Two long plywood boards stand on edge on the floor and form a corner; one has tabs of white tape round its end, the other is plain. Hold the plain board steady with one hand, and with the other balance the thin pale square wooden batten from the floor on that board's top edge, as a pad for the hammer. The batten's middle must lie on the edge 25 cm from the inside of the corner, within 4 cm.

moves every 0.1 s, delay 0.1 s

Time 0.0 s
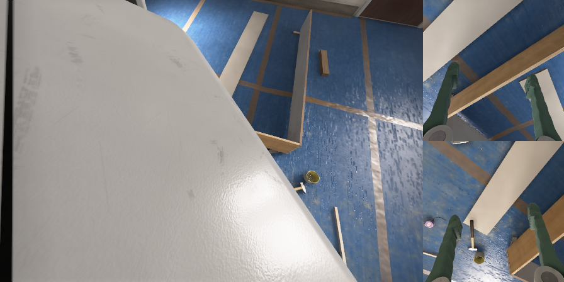C569 R540703266500600500455500589124e527627180 L496704353500600500455500589124e426605350 E563569

hold
E492498
E473493
E444486
E413479
E384472
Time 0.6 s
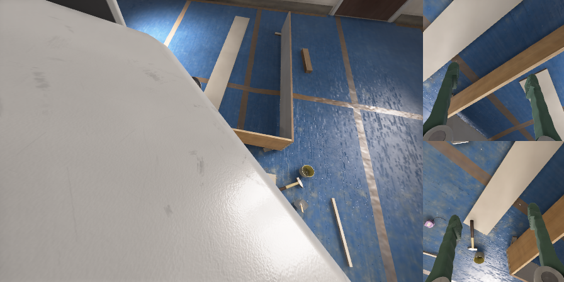C567 R535703271500600500442500582124e534628184 L479705351500600500442500582124e410605338 E555567

E362467
E348463
E343462
E347463
E360466
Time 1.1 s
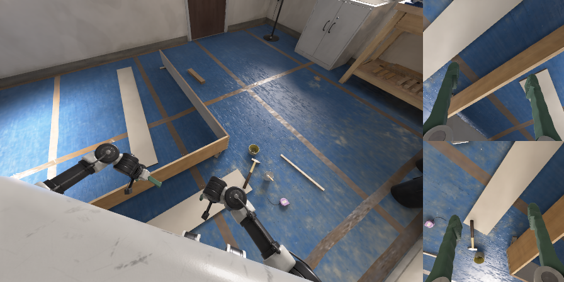C556 R499707282500600500402500518124e558632220 L402708301500600500402500518124e363609243 E511556

E381471
E409478
E443486
hold
hold
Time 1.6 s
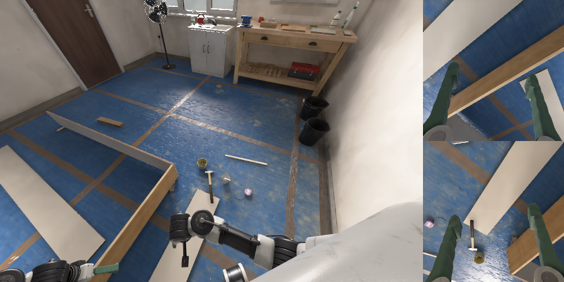C549 R472709273500600500406500465124e555634250 L380711239500600500406500465124e376611169 E479548

hold
hold
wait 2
R503502511502501500460 L495496504500503500460
R507504524503502501460 L489491509500507500460
R511506535505503502460 L483487513500510500460e481487515
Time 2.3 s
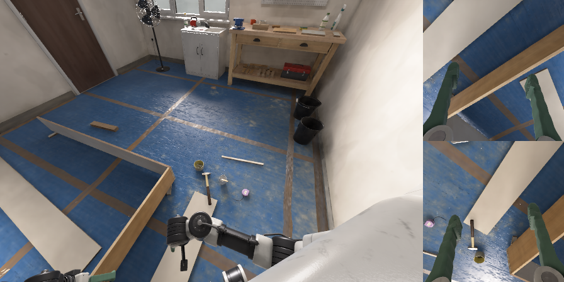C548 R471710274500600501407501463124e555634253 L379711237500600500407500464124e377611167 E478548

R513507542506504502500 L480485514500512500460e472479519
R514507548507504502460 L478484515500513500460e471476521
R515508550507504502460 L478484516500513500460e475477521
R515508551508504502473 L478483517500513500472e479479520
R515508550508504502500 L478483516500514499500e481480520
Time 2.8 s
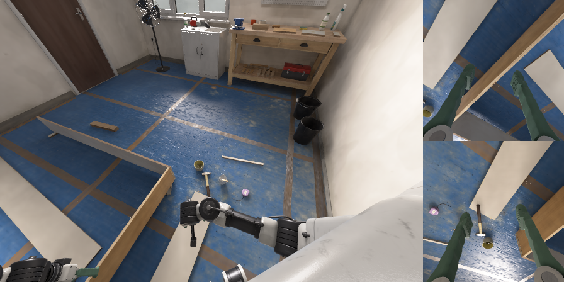C548 R478714297497599513405501470084e563633265 L369703245499600500401499486063e364601176 E478548

R515508550508505502500 L478483516500514499500e482478520
R515508550508505503500 L477483517500513500500e485480519
R515508550508504503500 L477483517500513500500e487481519
R516508549507504502500 L479483516500514500500e489483518
R515506548507504502500 L479483516500513500500e489482517
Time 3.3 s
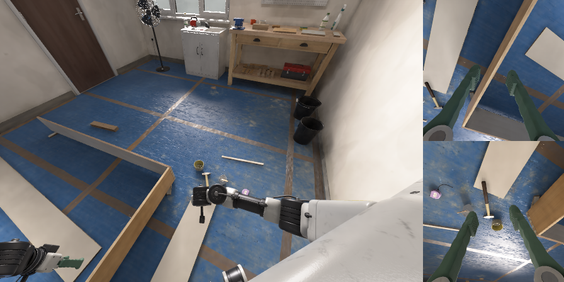C548 R487718325495596527402501478060e569629280 L356693254500600500401500512050e355590186 E478548

R513506544507504502500 L480485515500512500500e491485517
R512506539506503502500 L481486514500511500500e493487515
R510505534505503502500 L484487512500510500500e494487514
R509504528505502501500 L486489510500508500500e496489512
R507503521504502501500 L489492508500506500500e497491510
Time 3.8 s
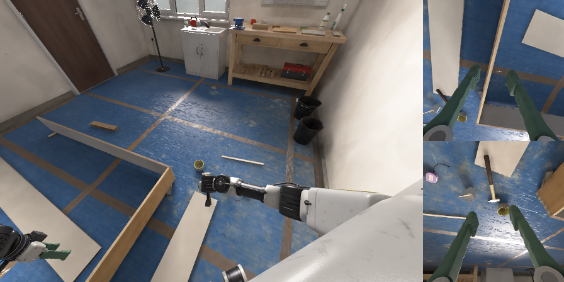C548 R494722348495592538401500486060e571625289 L346685261500600500406500534050e350582195 E478548

R504501512 L494496505500504500500
hold
hold
hold
hold
hold
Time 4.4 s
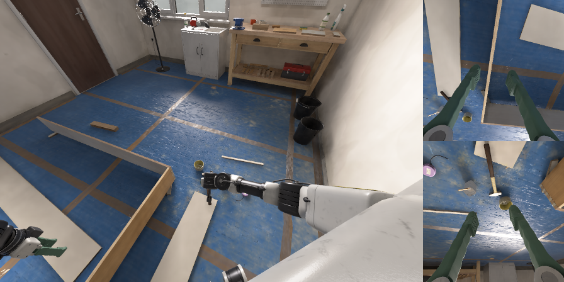C548 R496723354495591542401500487060e570624291 L343683264500600500408500540050e350579198 E478548

R500501500 L500501500
R500504499e500506496 L500504499e500505499
R500508499e499513493 L500508499e500510499
R501513499e500517492 L501512499e500515499
R500515500e499519494 L501515500e500518500
R500519499e499522494 L501519500e500521500
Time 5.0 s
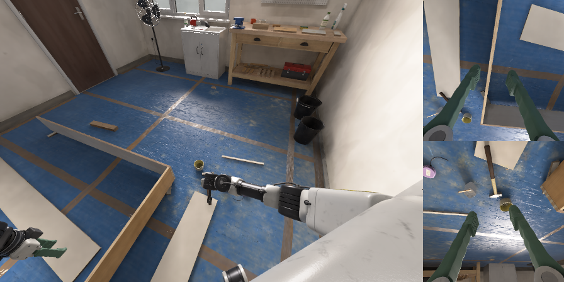C548 R496723353495591541401500487060e570625288 L343683263500600500408500540050e350580196 E478548

R499522500e498523494 L500522501e500523501
R499525500e496524495 L500525500e501524501
R500525500e497523496 L500525500e500524501
R501522500e499523497 L500522500e500523501
R500519500e500523498 L500520500500500500500e499521500
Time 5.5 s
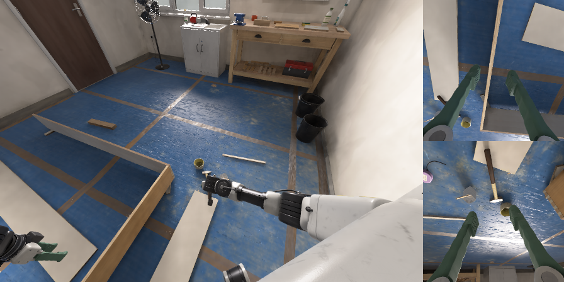C548 R497725350495591541401500487060e570627283 L344685260500600500408500540050e351582194 E478548

R500519500500500500500e500523498 L500519500e498521500
R500519499e501523499 L500518500e498520500
R500520500e501523499 L500520499e498521500
R500520500e501523499 L499520500e498521500
R500521500e500524499 L500521500e498521501
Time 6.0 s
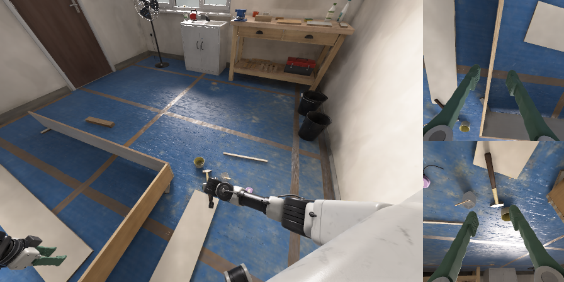C548 R499725347495591541401500487060e571628278 L346685257500600500408501540050e352582190 E478548

R500520500e501524499 L500520500e498521501
R500519500e502524500 L500519500e497521500
R500521500e501524500 L500520500e498522500
R500521500e501524499 L500521500e498522501
R500520500e501524499 L500520500e497521501
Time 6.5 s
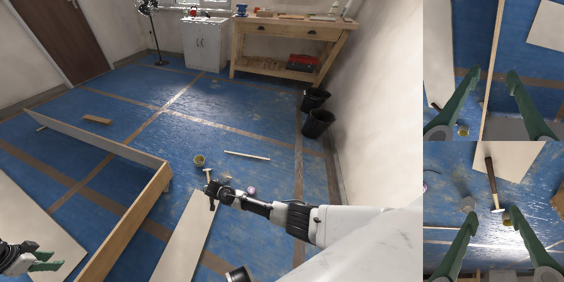C548 R500724343495591541401500487060e573629274 L347683253500600500408500540050e352582187 E478548

R500519500e502524500 L500519500e497521501
R500518500e502524501 L500519499e497521500
R500519500e502524500 L500519500e497520500
R500519501e502524500 L500518500e497520501
R500520501e501524500 L499519500e497521501
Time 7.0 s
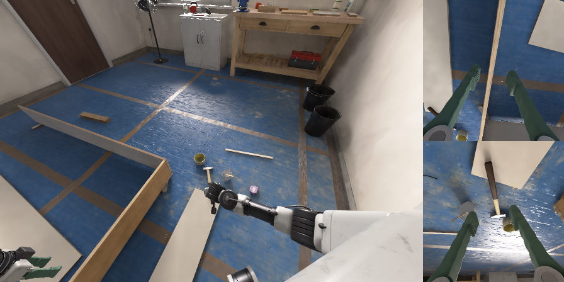C548 R501721339495591541401500487060e576629270 L349682249500600500408501540050e352580182 E478548

R500519501e502524501 L500519501500500500500e497521501
R500519500e502524500 L500520501e497521501
R501519500e501524500 L500520500e497520500
R500519500e501523500 L500519500e497520500
R500520501e500523500 L499519501e498520500
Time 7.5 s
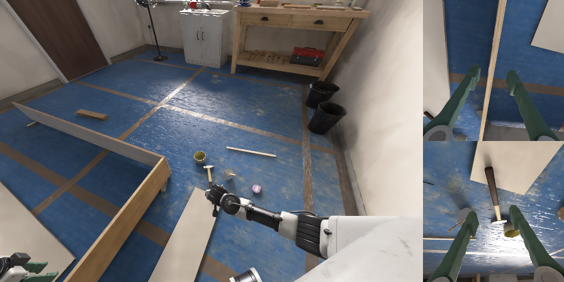C548 R503719335495591541401500487060e578629266 L350679245500600499408501540050e352579178 E478548

R499520501e499522500 L500520501e498520500
R499519500e499521500 L500520500e498519500
R500517501e500520500 L500518500e498518500
R500518501e499520499 L500518500e498518499
R499518501501500500500e497520498 L500519500e499518499
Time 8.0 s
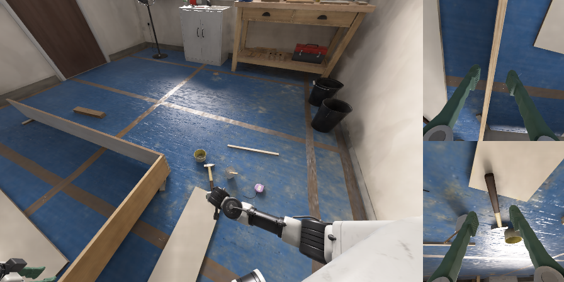C548 R505718332495591541401500487060e580630262 L351678242500600500408500540050e352578175 E478548

R499517501e497518497 L500518501e499517499
R500514500e498516497 L500514501e499515499
R500511500e497512496 L500511500e500511499
R500508499e496508494 L500508499e501508498
R500505499e495504495 L499505500
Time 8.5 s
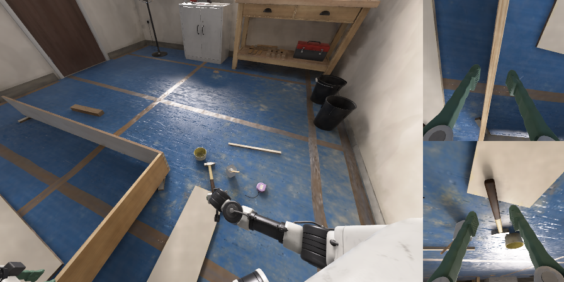C548 R505718330495591542401500487060e579630258 L352678240500600500408501540050e353578173 E478548

L500502500
R500501501
hold
hold
R499508508
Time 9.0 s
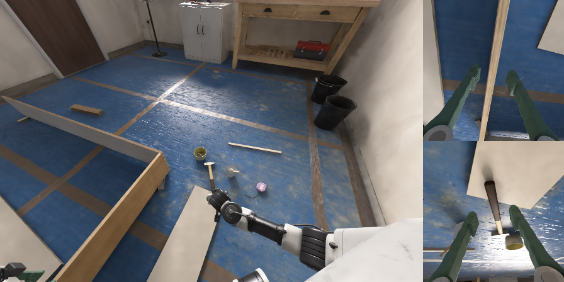C548 R505719330495591542401500487060e578631257 L352679240500600500408501540050e353578173 E478548

R498517516
R497524523
R498528525
R497529522
R498528517
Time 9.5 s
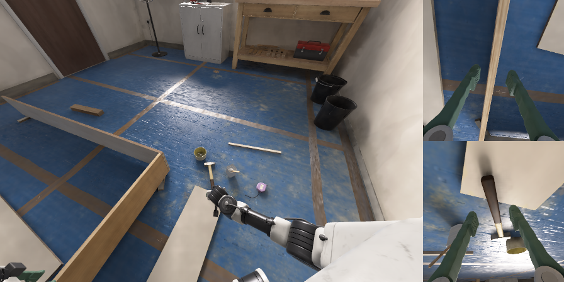C548 R504728339495591542401500487060e569630262 L352679240500600499408500540050e353578173 E478548

R499526511
R499523505
R500517501
R500512500
R500507499
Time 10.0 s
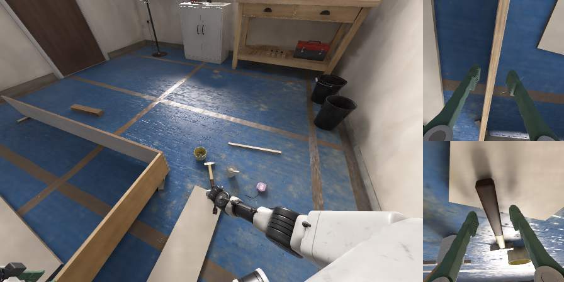C548 R504742345495591542401500487060e556626270 L352679240500600499408500540050e353578173 E478548

hold
hold
R500500500500500500460
R500500500500500500460
R500500500500500500460
hold
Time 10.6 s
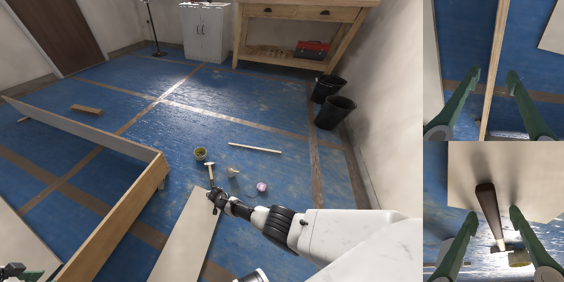C548 R503744345495591542401500487057e554625270 L352679240500600500408501540050e353578173 E478548

R500500500500500500460
R500500500500500500461
hold
hold
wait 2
R500493500
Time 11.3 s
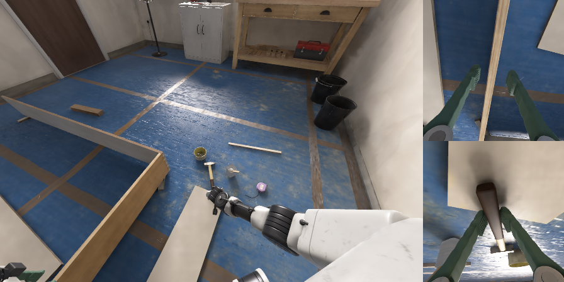C548 R504744345495591542401500487025e554625270 L352679240500600500408501540050e353578173 E478548

R500486501501500500500
R500477504503500501500
R499471506504500501500
R498463511505500501500
R497458516506500501500e522502500
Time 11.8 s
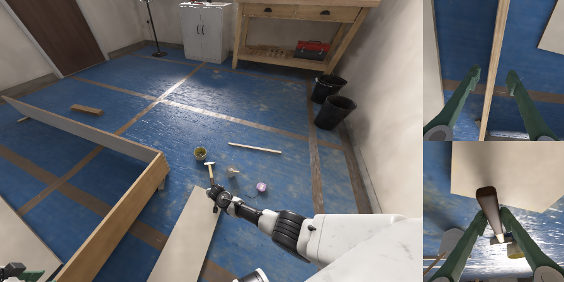C548 R504734346494590544401500487025e562628266 L352679240500600500408501540050e353578173 E478548

R498456521506500501500e519500506
R497456525506500501500e514498510
R496457529506500501500
R495460532506500501500
R496463535506501500500
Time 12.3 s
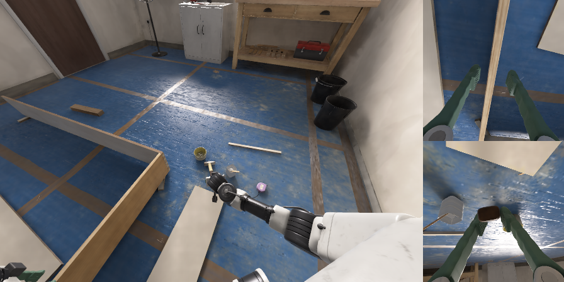C548 R502711357493585552401499487025e571628269 L352679240500600500408501540050e353578173 E478548

R495465538506501500500
R495469540506500501500
R495473542506500501500
R494476544505500501500
R494479545504500501500
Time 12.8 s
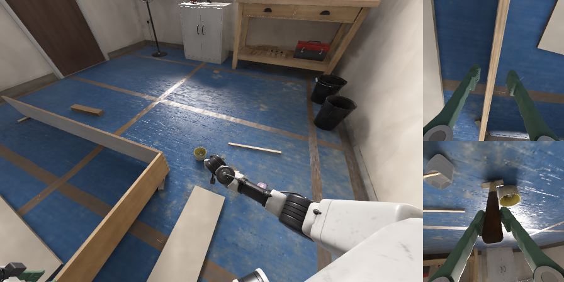C548 R499693378492579561401500487025e568623280 L352679240500600500408500540050e353578173 E478548

R495482543
R495482540
R495477537e486481526
R495473535e488481525
R496475529501500500500e490483520
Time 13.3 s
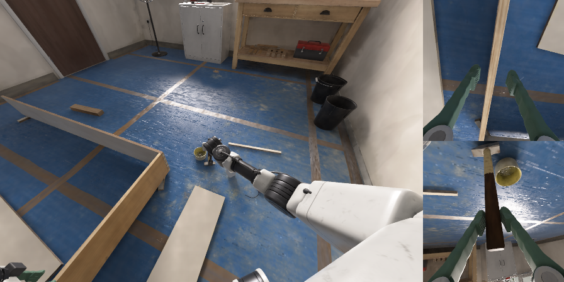C548 R496682400492577563401500487026e559614293 L352679240500600499408501540050e353578173 E478548

R496480521
R498488511
hold
hold
R509495502498496497500
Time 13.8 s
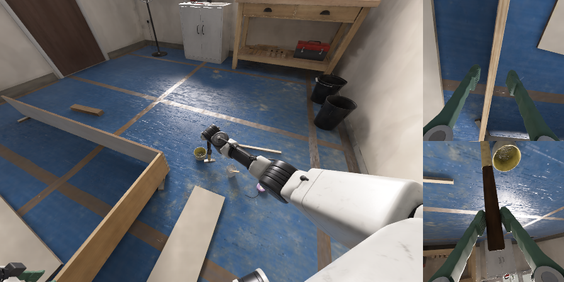C548 R495674410492577564401500487025e555608300 L352679240500600499408501540050e353578173 E478548

R519491504495492494500
R526489507493489493500
R527489507493488492500
R528488507493488491500
R528488507493488491500
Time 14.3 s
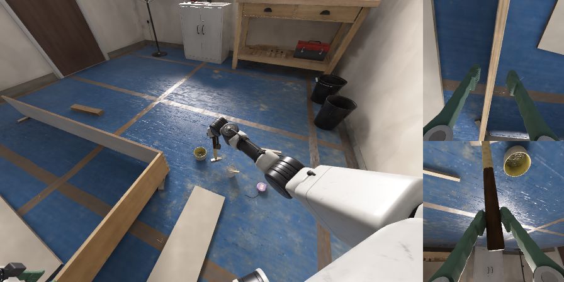C548 R505671413491583555404508472025e561606303 L352679240500600499408501540050e353578172 E478548

R528489506492488491500
R528490506492488491500
R528491506492489491500
R529493506493489491500
R530494505495487491500
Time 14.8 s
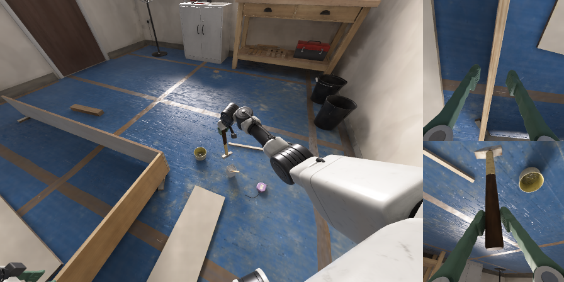C548 R520666416494591542415518450025e565599311 L352679240500600499408501540050e353578173 E478548

R531495505497487491500
R531497506499487491500
R530499505500486491500
R532499505501486492500
R532501504501486492500
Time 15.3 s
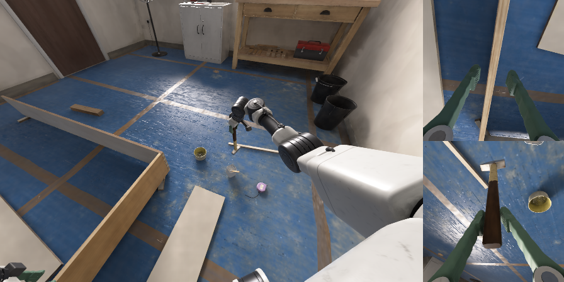C548 R537665419499593536435527429025e572593317 L352679240500600499408501540050e353578172 E478548

R531502504501486492500
R531503505501486492500
R531503506502486491500
R531504507503486491500
R534506508505489492500
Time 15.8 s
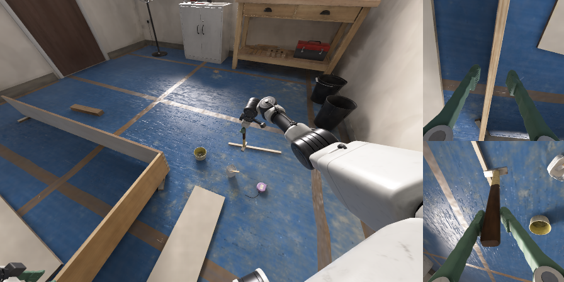C548 R554667422503592539461537416025e582590318 L352679240500600499408501540050e353578172 E478548

R537507510508493492500
R538507512512496492500
R537507513514498492500
R532507512513499494500
R526506510510500495500
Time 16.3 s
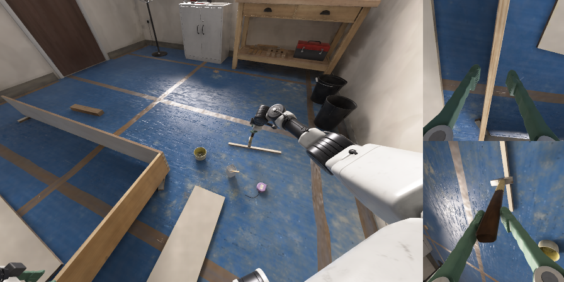C548 R574672428510584553478554419026e595593314 L352679240500600500408501540050e353578172 E478548

R520504508508500496500
R515502506506500497500
R507501503
R502498501502501499500
hold
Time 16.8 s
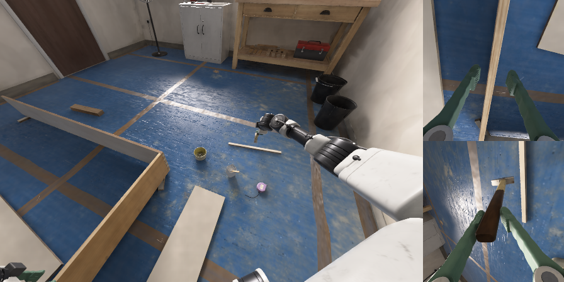C548 R584675432514577562482564425026e599594312 L352679240500600499408501540050e353578172 E478548

hold
R500504500504499499500
R500509501506499498500
R500515500
R500517500503500499500
